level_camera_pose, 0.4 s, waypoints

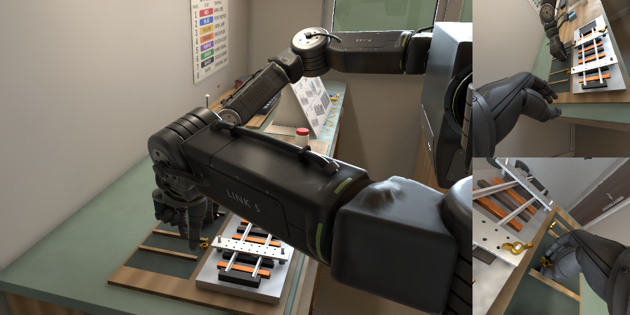R -54 490 787, 0 100 0, -38 0 -93, 21, tips 12 22 104, 19 56 105, 5 56 105, -8 34 56, -18 33 51. L -64 342 489, 0 100 -1, 31 -1 -95, 16, tips 13 -25 105, 20 -53 105, 5 -53 105, -9 -34 55, -18 -33 50. Base. Camera 514, 0 41 91, 100 0 0
R486622447500600500462500407021t500500500i500500500m500500500r500500500l500500500 L484585372500600499531499405016t500500500i500500500m500500500r500500500l500500500 B500500500

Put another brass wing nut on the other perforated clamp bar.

R486623446500600500462500407021t500500501l500500499 Lr500500499
